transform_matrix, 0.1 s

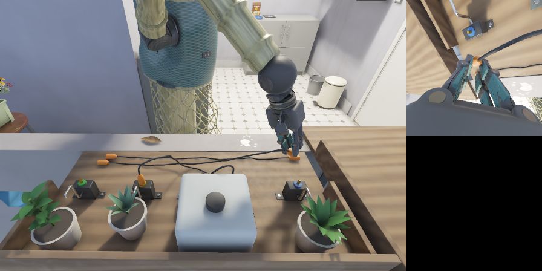R 877 -247 152, 29 27 -92, -93 -13 -33, 17. Camera 1052 -732 559, -59 49 -64, 64 77 0
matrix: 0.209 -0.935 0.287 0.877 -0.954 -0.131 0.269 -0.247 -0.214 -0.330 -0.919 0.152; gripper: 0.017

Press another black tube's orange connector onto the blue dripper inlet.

matrix: 0.353 -0.893 0.281 0.890 -0.936 -0.340 0.096 -0.254 0.010 -0.296 -0.955 0.157; gripper: 0.000
